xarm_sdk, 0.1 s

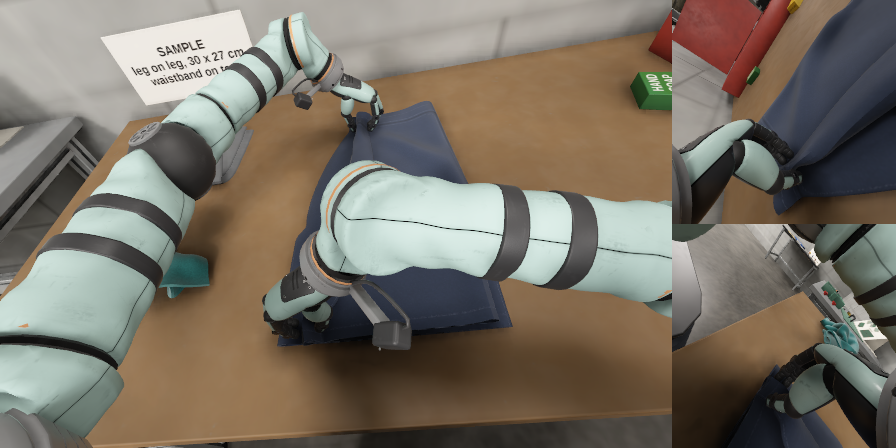R 346 182 820, 0 0 -100, -45 89 0, 19, tips 13 24 105, 18 55 106, 3 57 105. L 761 269 823, 12 6 -99, -45 89 0, 19, tips 13 -23 105, 18 -55 106, 4 -55 105. Base. Head 26 32. Camera 257 41 1176, 53 37 -76, 41 -90 -15
right.set_servo_cartesian([346.5, 181.7, 820.2, -179.9, 0.1, -153.2])
right.set_gripper_position(200)
right.move_thumb(12.7, 24.4, 104.6)
right.move_index(17.6, 55.4, 106.2)
right.move_middle(3.4, 56.6, 105.4)
left.set_servo_cartesian([761.4, 268.5, 822.8, -179.9, 7.9, -152.9])
left.set_gripper_position(199)
left.move_thumb(12.9, -23.4, 104.8)
left.move_index(17.9, -54.5, 105.7)
left.move_middle(3.8, -55.4, 105.2)
base.move(0.0, 0.0, 0.0)
head.move(25.8, 31.5)

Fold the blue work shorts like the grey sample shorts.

right.set_servo_cartesian([344.5, 184.6, 819.6, -179.9, 0.2, -153.2])
right.set_gripper_position(365)
right.move_thumb(12.7, 16.4, 104.6)
right.move_index(17.7, 62.4, 105.2)
right.move_middle(3.4, 61.6, 105.4)
left.set_servo_cartesian([760.2, 271.3, 822.7, -179.9, 7.9, -153.0])
left.set_gripper_position(366)
left.move_thumb(12.9, -16.4, 104.8)
left.move_index(17.9, -62.5, 105.7)
left.move_middle(3.8, -61.4, 105.2)
base.move(0.0, -0.1, 0.0)
head.move(25.8, 31.6)
